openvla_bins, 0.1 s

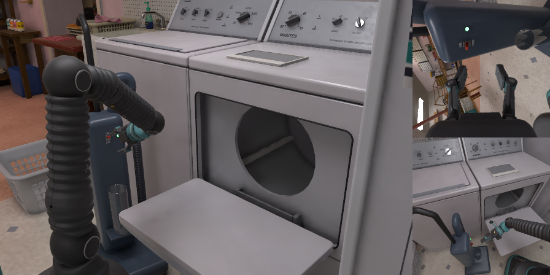R -322 17 1379, -65 28 71, 42 91 2, 58. Camera 1184, -2 -92 -39

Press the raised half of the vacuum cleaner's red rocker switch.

128 128 128 127 129 128 236
